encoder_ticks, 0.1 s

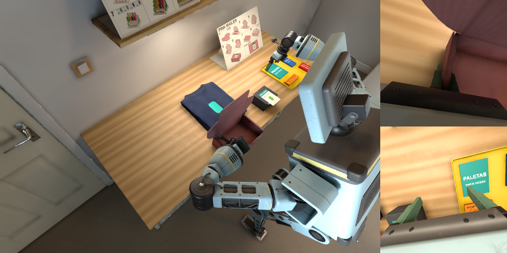R joints 116 55 -83 70 85 -86 14, 619 -458 137, 16 1 -99, 1 -100 0, 110. L joints 107 50 -102 133 43 -79 90, 448 192 26, 46 0 -89, 0 -100 0, 9. Torso joints 393. Base. Camera 166 671 1090, 40 -36 -84, -67 -75 0
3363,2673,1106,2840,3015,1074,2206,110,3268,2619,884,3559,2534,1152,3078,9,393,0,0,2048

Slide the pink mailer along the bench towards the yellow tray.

3364,2673,1106,2842,3014,1073,2208,110,3268,2621,884,3559,2532,1153,3077,0,393,0,-27,2049
